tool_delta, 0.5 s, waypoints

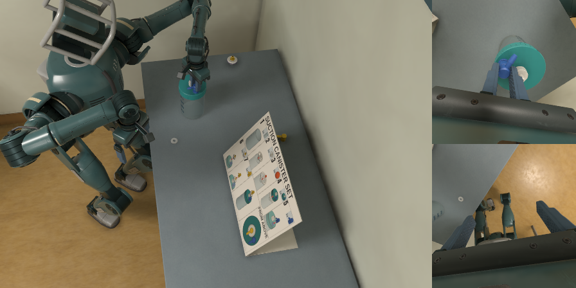R -207 1155 723, 0 100 0, -50 0 -87, 110. L -26 1297 1087, -1 100 0, -64 -1 77, 19. Base. Camera 1502, 3 84 54, 100 -4 0

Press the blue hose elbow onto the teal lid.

R500500499 L500501497499500500481 B500500500
